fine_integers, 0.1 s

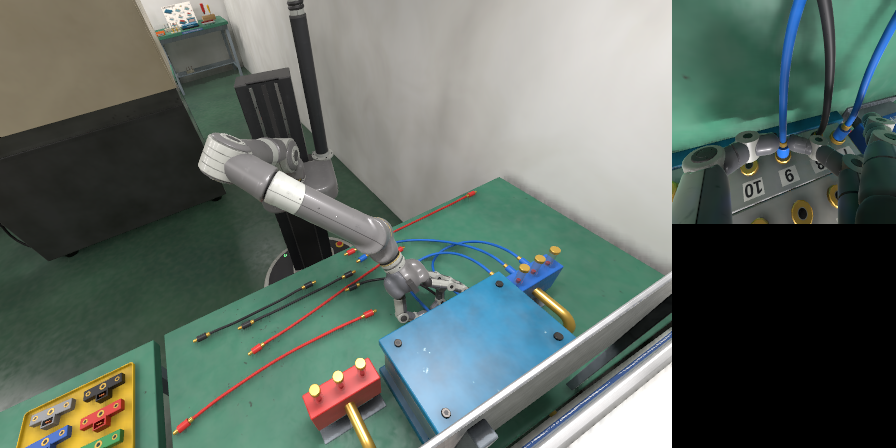R 667 341 50, 41 44 -80, -28 89 34, 9, tips 0 -18 158, 30 107 170, 0 14 161, -30 111 167. Base. Camera 1047 119 811, -72 3 -70, 16 98 -12
66729,34104,4959,-2674,25848,5679,870,0,-1777,15801,3034,10717,17037,0,1423,16079,-3034,11113,16728,0,0,0

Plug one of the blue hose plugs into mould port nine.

66755,34108,4997,-2675,25843,5682,0,0,-884,15289,3034,10117,17437,0,-80,15166,-3034,10313,17228,1,0,0
